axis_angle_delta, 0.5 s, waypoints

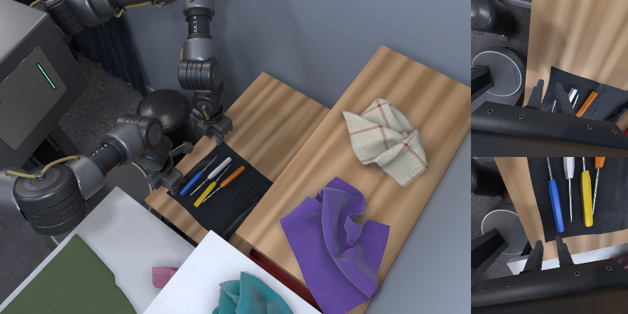R 472 28 842, 1 0 -100, 97 -22 1, 26. L 516 221 850, 0 0 -100, 97 -23 0, 24. Base. Camera 858 -269 1842, -23 41 -88, 90 44 -3

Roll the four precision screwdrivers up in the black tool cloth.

right position: -0.2 -0.1 -3.0; rotation: -0.07 -1.00 -0.01 1.0; gripper: 2.3
left position: 1.1 0.2 -3.7; rotation: 0.06 -1.00 -0.05 1.1
base: 0.0 0.0 0.0
